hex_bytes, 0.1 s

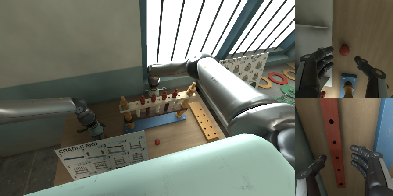R 45 756 505, 1 100 -3, 24 -4 -97, 64, tips 0 -55 145, 23 26 147, 0 26 146, -23 26 147. L -295 740 225, 2 100 -7, -24 7 97, 55, tips 0 37 145, 23 -35 146, 0 -35 146, -23 -35 146. Base. Head -14 55. Camera 1547, 0 82 57, 100 0 0

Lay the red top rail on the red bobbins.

8008008008008008007B4800800800800800800800800800800800800800800800800800800920800800800800800800800800800800800800800800800800800
